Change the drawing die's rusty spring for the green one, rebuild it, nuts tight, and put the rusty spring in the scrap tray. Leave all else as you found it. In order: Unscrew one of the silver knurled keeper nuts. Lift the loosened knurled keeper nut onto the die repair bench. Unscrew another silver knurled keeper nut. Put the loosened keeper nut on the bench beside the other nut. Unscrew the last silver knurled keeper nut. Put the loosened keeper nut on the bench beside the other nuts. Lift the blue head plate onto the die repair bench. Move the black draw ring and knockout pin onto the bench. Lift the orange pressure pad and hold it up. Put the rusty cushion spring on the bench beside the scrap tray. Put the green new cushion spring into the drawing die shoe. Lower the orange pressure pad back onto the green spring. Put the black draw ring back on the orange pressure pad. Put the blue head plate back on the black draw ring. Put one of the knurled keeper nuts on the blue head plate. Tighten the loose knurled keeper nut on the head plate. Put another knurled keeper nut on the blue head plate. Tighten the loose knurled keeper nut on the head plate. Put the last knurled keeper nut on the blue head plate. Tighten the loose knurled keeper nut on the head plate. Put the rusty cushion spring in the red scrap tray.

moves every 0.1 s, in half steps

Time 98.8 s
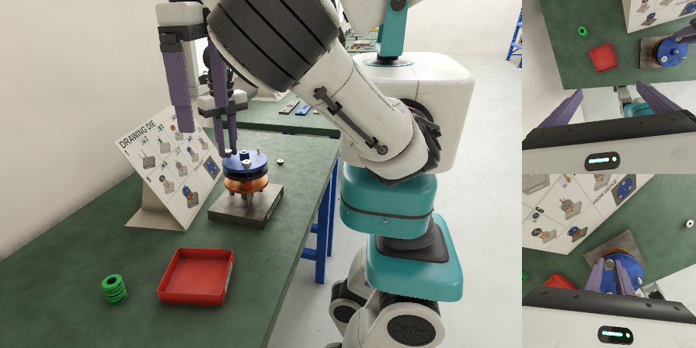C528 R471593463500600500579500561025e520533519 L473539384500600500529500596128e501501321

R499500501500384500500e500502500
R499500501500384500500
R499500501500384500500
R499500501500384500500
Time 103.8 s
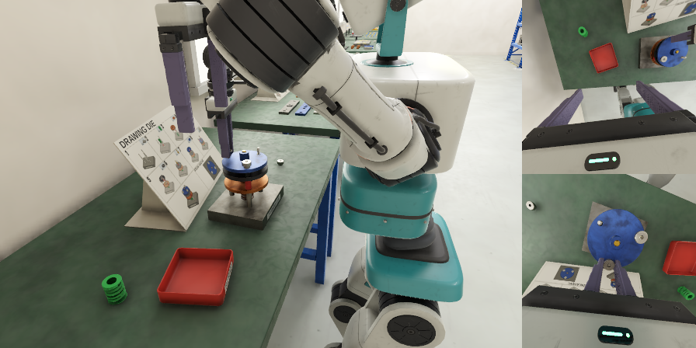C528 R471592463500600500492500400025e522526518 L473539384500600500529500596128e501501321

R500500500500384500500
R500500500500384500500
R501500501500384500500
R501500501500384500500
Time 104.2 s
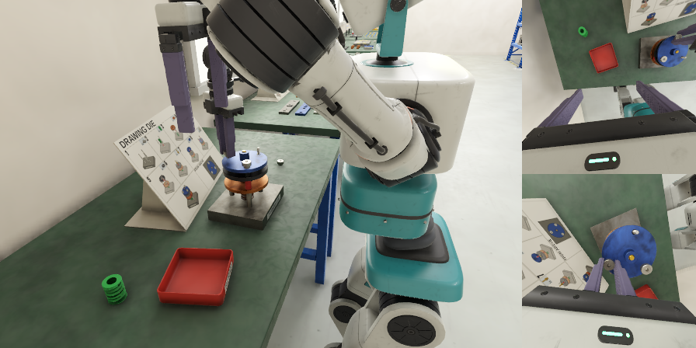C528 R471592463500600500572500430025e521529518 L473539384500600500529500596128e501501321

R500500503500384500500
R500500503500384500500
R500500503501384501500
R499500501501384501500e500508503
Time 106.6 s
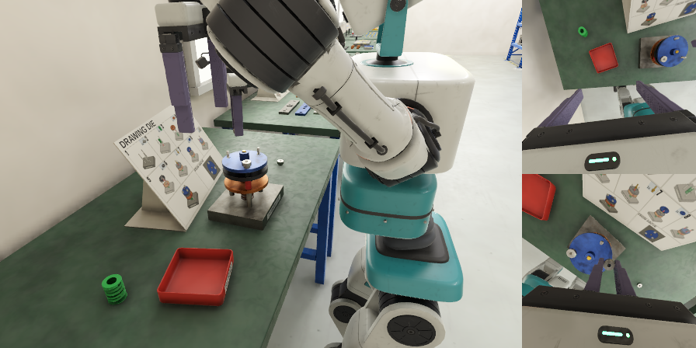C528 R481579473499600500485500599025e529530529 L473539384500600500529500596128e501501321

R577496579500586497500e580496568
R577498579500590497500e587498564
R577504579499590499500e593506558
R575512577499590499500e597510551
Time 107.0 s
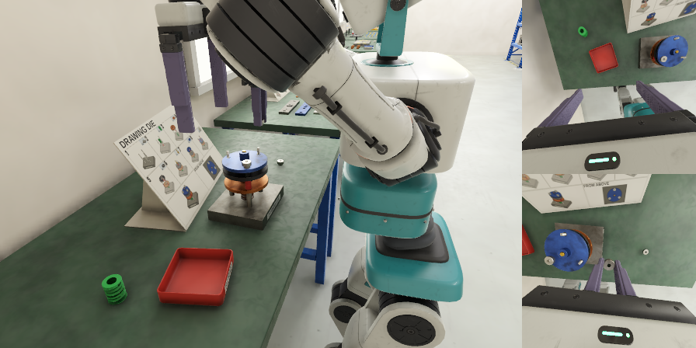C528 R497579491499600500549501587025e548531543 L473539384500600500529500596128e501501321

R573528574500590497500
R569544570500590497500
R560566561500590497500
R549580550499590499500
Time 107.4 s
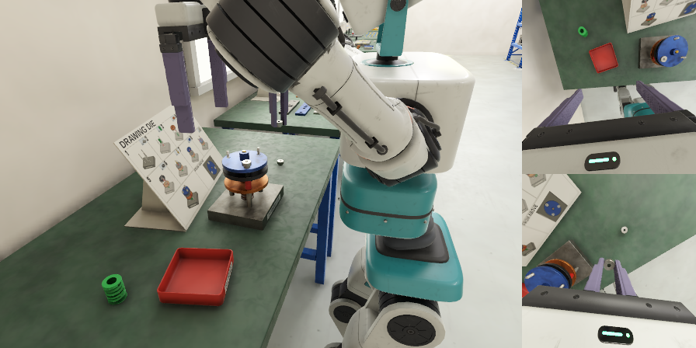C528 R510586505499600500590501544025e569537552 L473539384500600500529500596128e501501321

R540590539499588499500
R529596531500588500500
R521602522501588499500
R515604516500584500500
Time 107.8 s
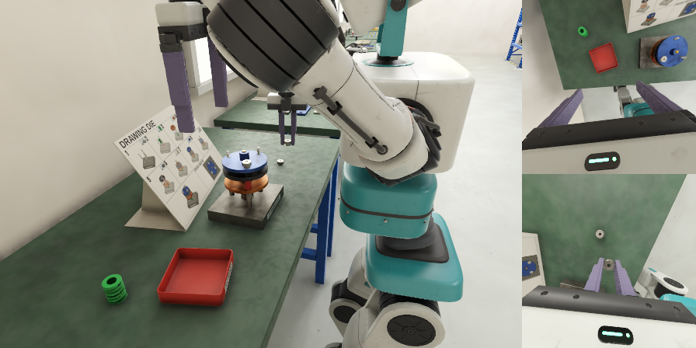C528 R518610513500600500595500470025e581545554 L473539384500600500529500596128e501501321

R510598510501568501500
R505588506501546501500e501514501
R503568503500524500500e497508500
R500544500499510501500
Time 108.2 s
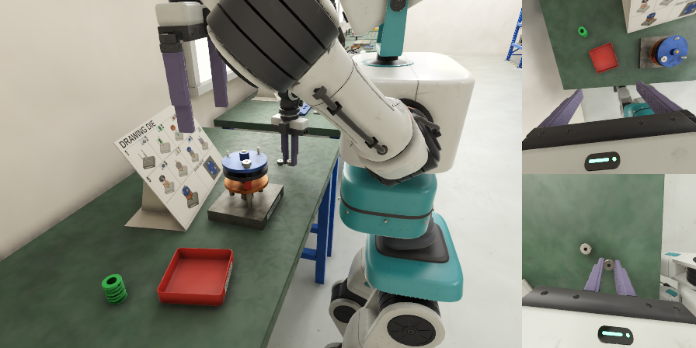C528 R520629515500600500578500437025e582549554 L473539384500600500529500596128e501501321

R500526500
R500514500
R500510500
R500508500500500500513
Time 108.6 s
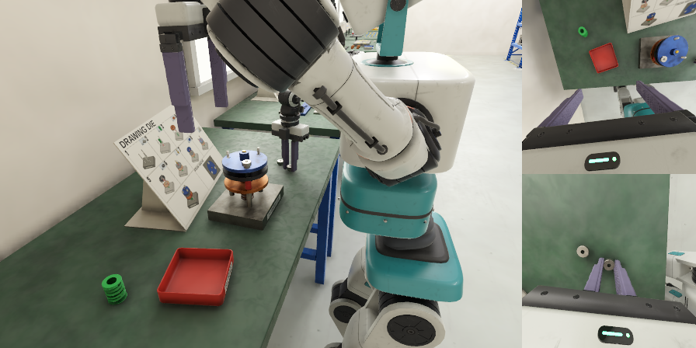C528 R520633515500600500577500436025e582550554 L473539384500600500529500596128e501501321

R500504500
hold
hold
hold
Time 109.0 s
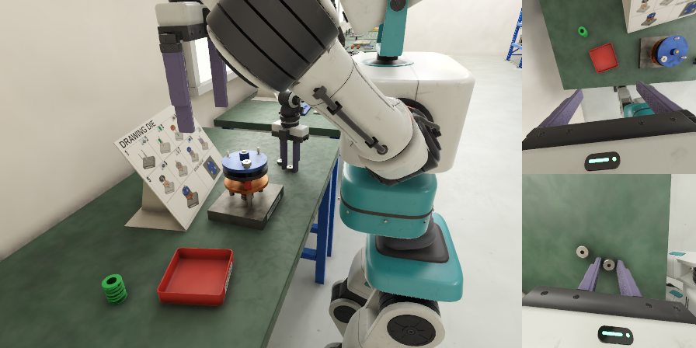C528 R520634515500600500577500436038e582550554 L473539384500600500529500596128e501501321

hold
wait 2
R500482500
R500458500
R497430497500508500500
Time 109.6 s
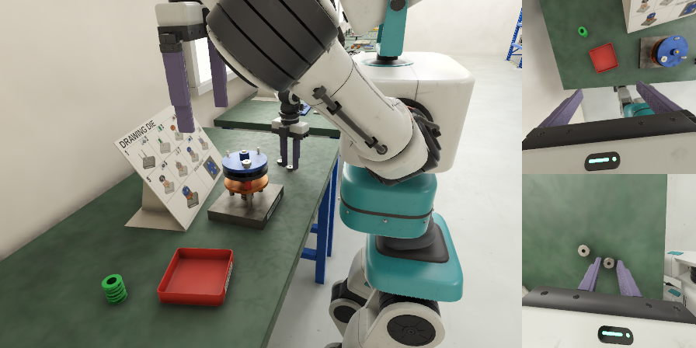C528 R520630515500600500577500436038e583549554 L473539384500600500529500596128e501501321

R497410494500522500500
R492400486500544500500
R487398474501566499500
R480402461500580497500e451462497
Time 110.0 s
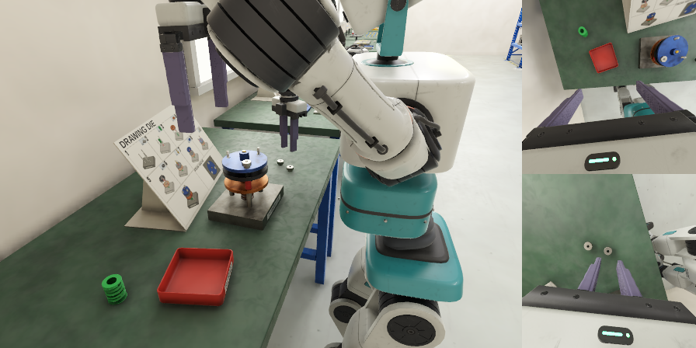C528 R519612512499600500559500419038e581545554 L474539384500600500529500596128e501501321

R473410448499586499500
R465422434500588500500
R460436422500586500500
R455450414499586499500
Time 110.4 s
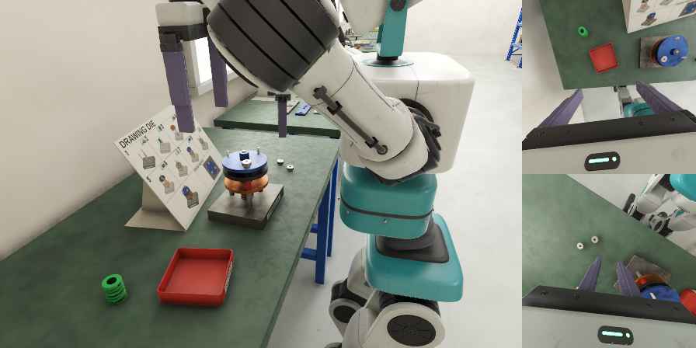C528 R511591498499600500491500400038e564535550 L473539384500600500529500596128e501501321

R453462409499588499500e404450456
R451474406500588500500e408448446
R451482404500586500500
R449490402499586501500
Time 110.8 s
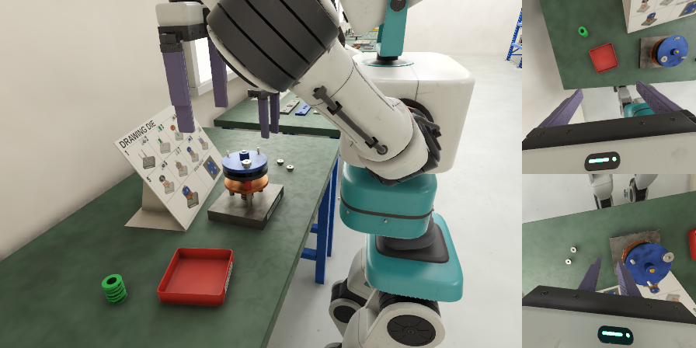C528 R501585477501600501432501427038e543524538 L473539384500600500529500596128e501501321

R449496402499586501500
R451500404499582501500
R451500406499574501500
R457500419499550501500
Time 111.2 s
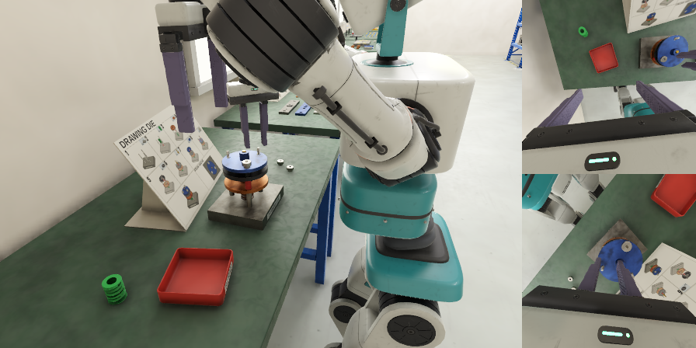C528 R490584456501600501402501479038e527518520 L473539384500600500529500596128e501501321

R467500438499526501500
R480500461
R488500478499502501500
hold
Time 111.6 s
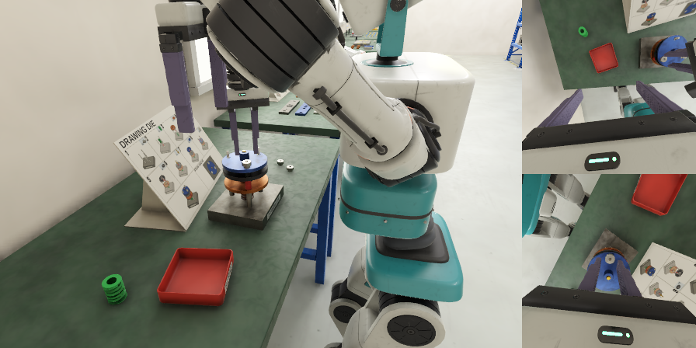C528 R485584446501600500400501491038e522517511 L473539384500600500529500596128e501501321

R499500499
hold
R500500500
R500502500
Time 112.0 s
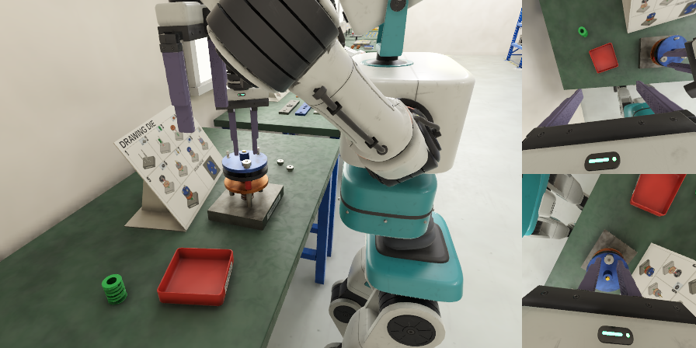C528 R485584446500600500400500491038e521517511 L473539384500600500529500596128e501501321

R500512500
R500524500
R500534500
R499536501
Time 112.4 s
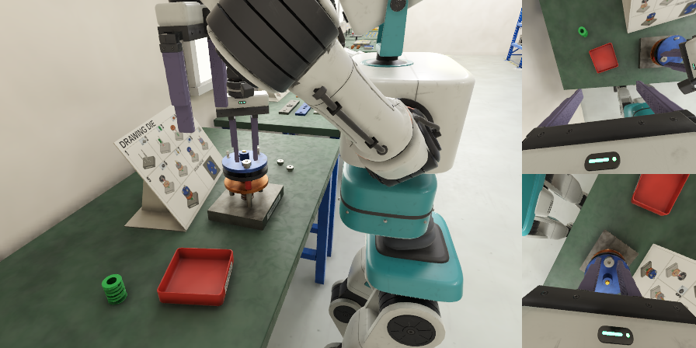C528 R485589445500600500400500491038e521519511 L473539384500600500529500596128e501501321

R500530500
R500520500500502500462
R500510500
R500504500500500500500
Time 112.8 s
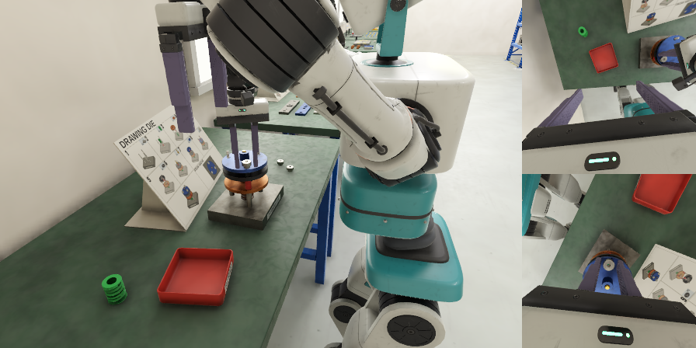C528 R485594445500600500400500492038e520521512 L473539384500600500529500596128e501501321

hold
hold
hold
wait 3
R500500500499450501500
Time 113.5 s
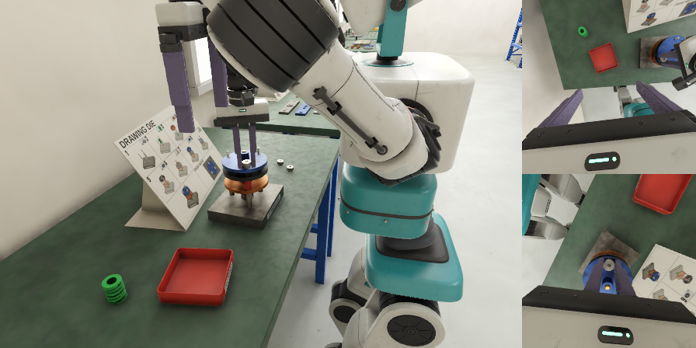C528 R485594445500600500400500491025e520521512 L473539384500600500529500596128e501501321

R500500500499402501500
R500500500499384501500e497516506
R500500500499384501500
R500500500499384501500
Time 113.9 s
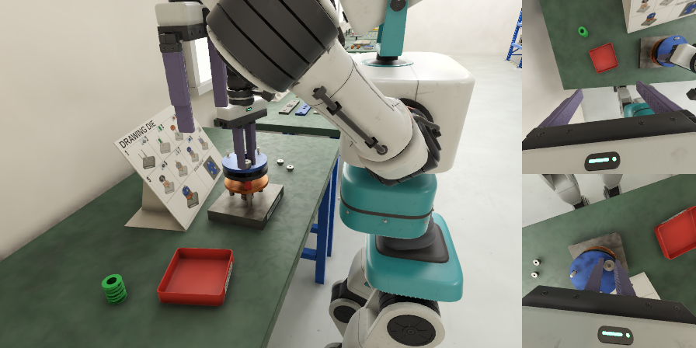C528 R485594445500600500437500422025e519525512 L473539384500600500529500596128e501501321

R500500500499384501500
R500500500499384501500
R500500500499384501500
R500500500499384501500
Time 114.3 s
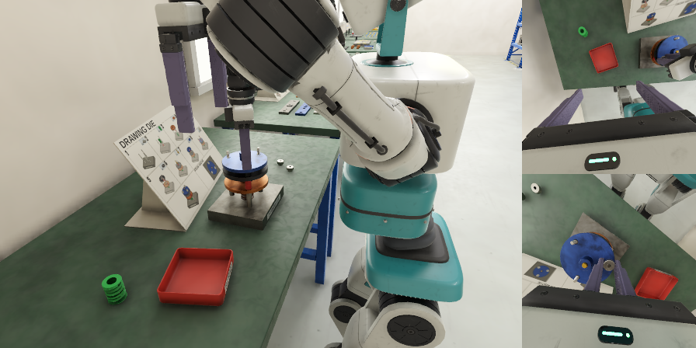C528 R485594445500600500520500402025e518529513 L473539384500600500529500596128e501501321

R500500500500384500500
R500500500500384500500
R500500500500384500500
R500500500500384500500e499508501
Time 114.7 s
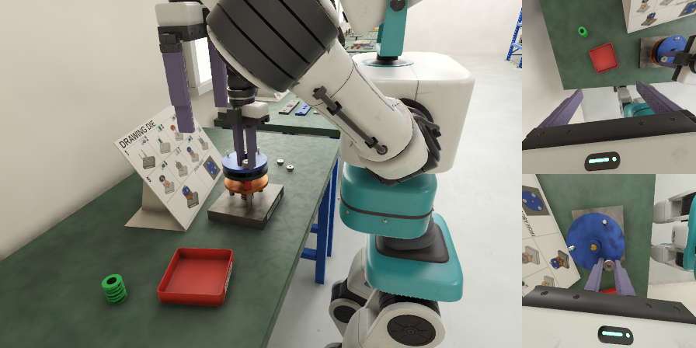C528 R485594445500600500588500453025e517533513 L473539384500600500529500596128e501501321

R500500500500384500500
R500500500500384500500
R499500501500384500500
R499500501500382500500
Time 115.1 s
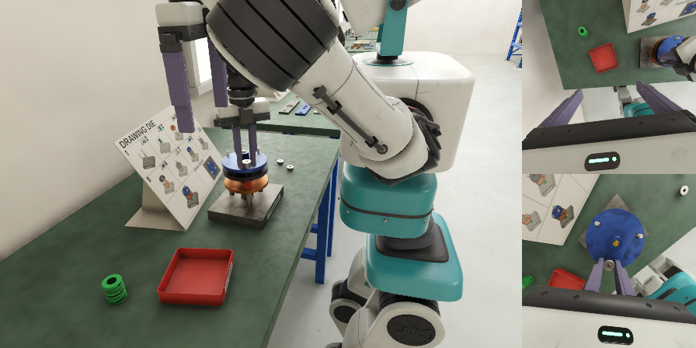C528 R485594445500600500592500538025e517536513 L473539384500600500529500596128e501500321

R499500501500384500500
R499500501500384500500
R499500501500384500500
R499500501500384500500
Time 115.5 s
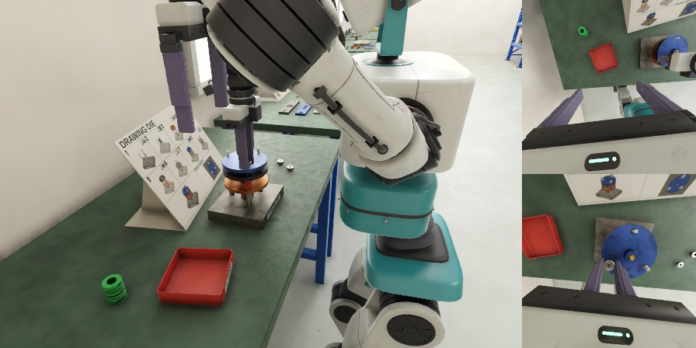C528 R485594445500600500529500596025e516538513 L473539384500600500529500596128e501500321

R499500501500384500500
R499500501500384500500
R499500501500392500510
R500500500500432500508
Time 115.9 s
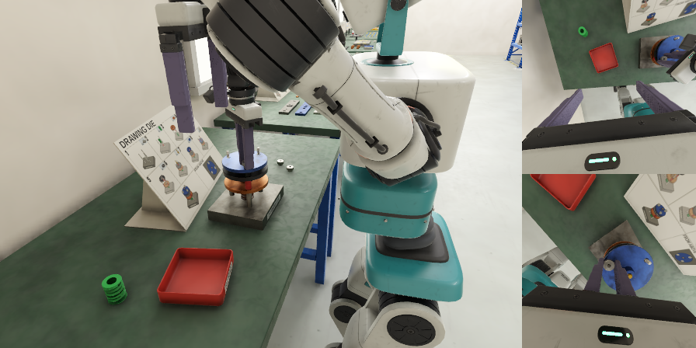C528 R485594445500600500447500585025e516541513 L473539384500600500529500596128e501500321

hold
R500500500
R500500500500508500500
R500500500500548500500
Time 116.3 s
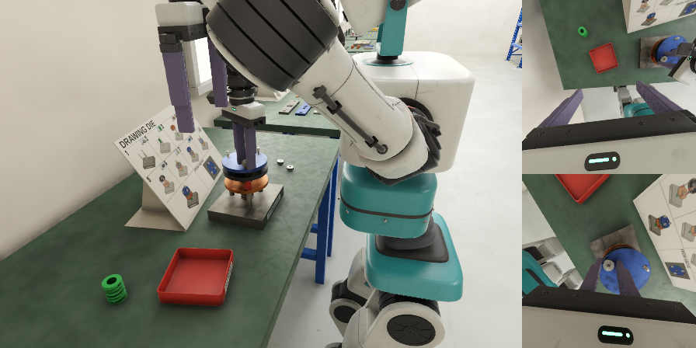C528 R485593446500600500440500580035e516541513 L473539384500600500529500596128e501500321

R500500500500592500500e504486504
R500500500500612500500
R500498500500616500500
R500500500500616500500
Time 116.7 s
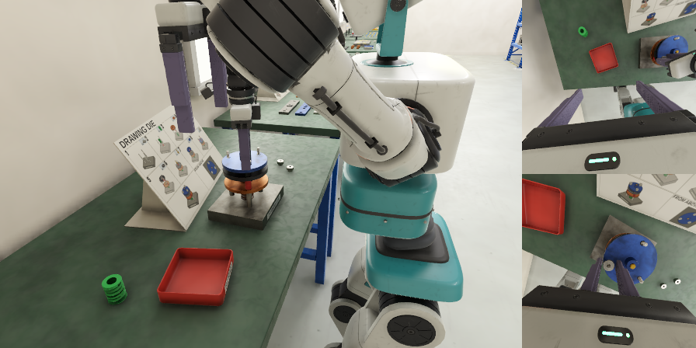C528 R485593446500600500513500599033e516538513 L473539384500600500529500596128e501501321

R500500500500616500500
R500500500499616501500
R500500500499616501500
R500500500499616499500
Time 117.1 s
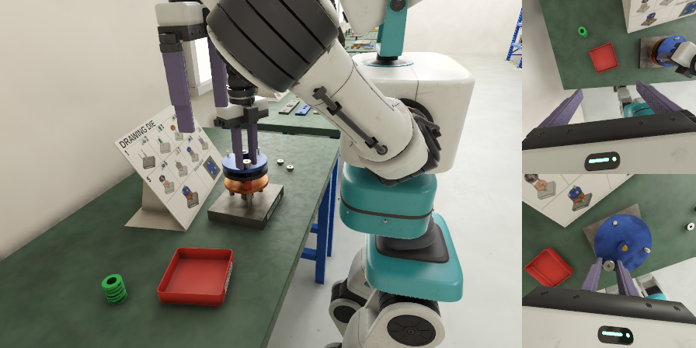C528 R485593446499600500585501553033e516536513 L473539384500600500529500596128e501501321

R500500500499616499500
R500500500500616500500e504482502
R500500500500616500500
R501500499500616500500
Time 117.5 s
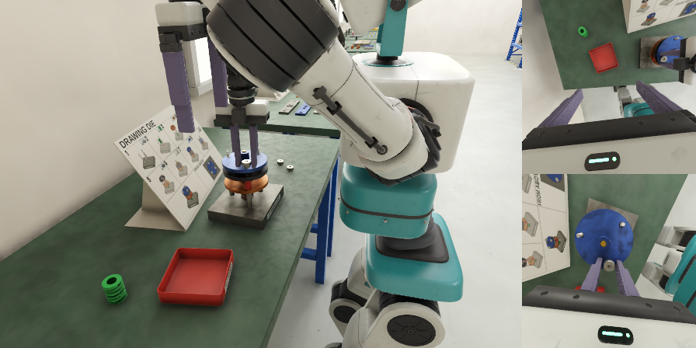C528 R485594446500600500595500468033e517533513 L473539384500600500529500596128e501501321

R500500500500616500500
R500500500500616500500
R500500500500616500500
R500500500500616500500
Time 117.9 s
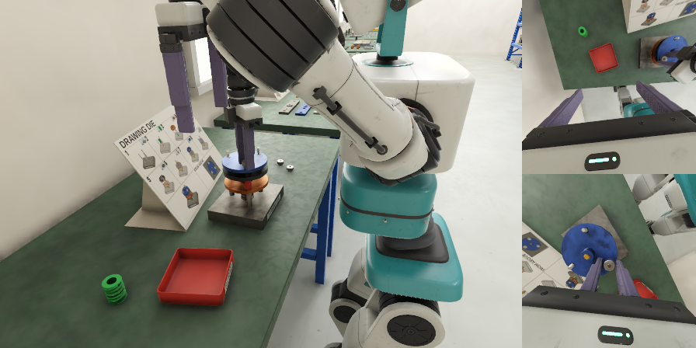C528 R485594446500600500536500407033e518530513 L473539384500600500529500596128e501501321

R500500500500616500500e506478500
R500498500500616500500
R500500500500614500500
R500500500500614500500
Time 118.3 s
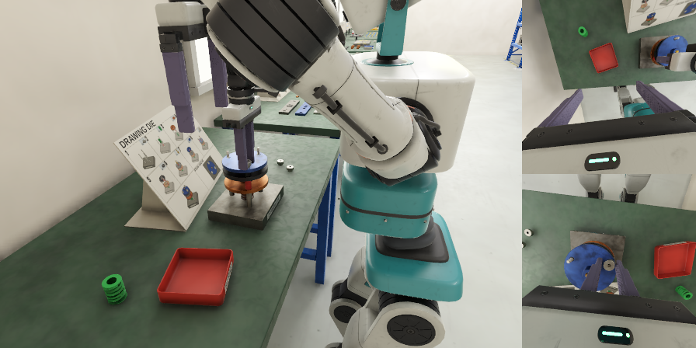C528 R485593446500600500451500413033e519526513 L473539384500600500529500596128e501500321

R500500500500616500500
R500500500500616500500
R500500500500608500467
R500500500500568500500
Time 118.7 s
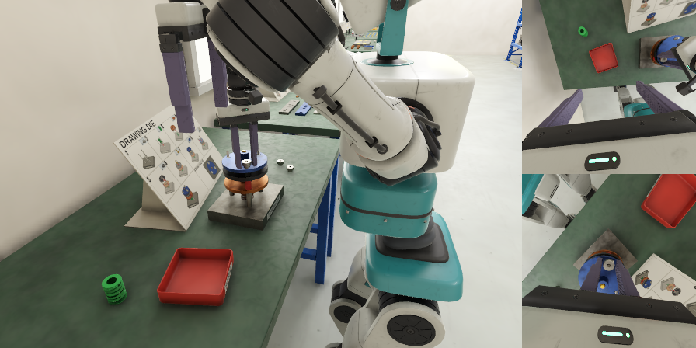C528 R485594446500600500402500480033e520522512 L473539384500600500529500596128e501500321

R500500500500526500500
R500500500
hold
hold
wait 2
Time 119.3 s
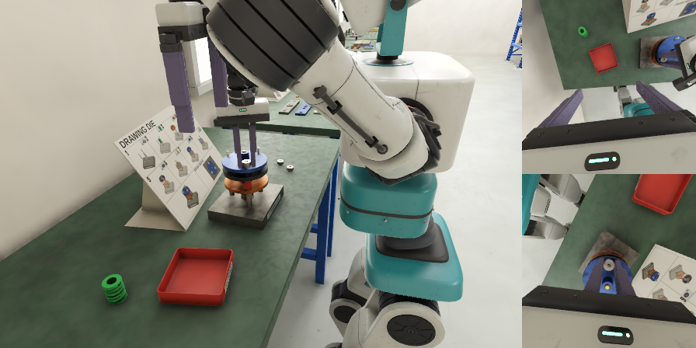C528 R485594446500600500400500491025e520521512 L473539384500600500529500596128e501500321

R500500500500450500500
R500500500500402500500
R500500500500386500500
R500500500500384500500
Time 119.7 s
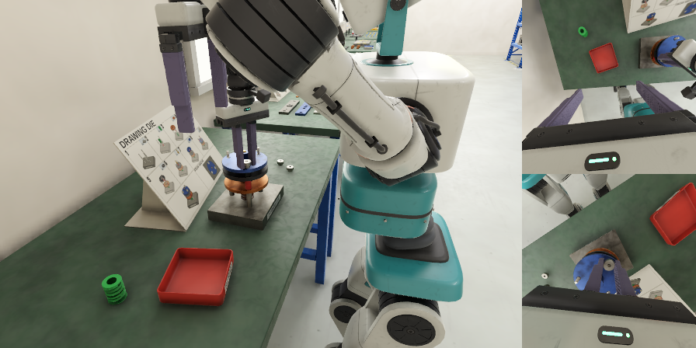C528 R485594446500600500422500438025e519525513 L473539384500600500529500596128e501500321

R500500500500384500500e498514504
R500500500500384500500
R500500500500384500500
R500500500500384500500
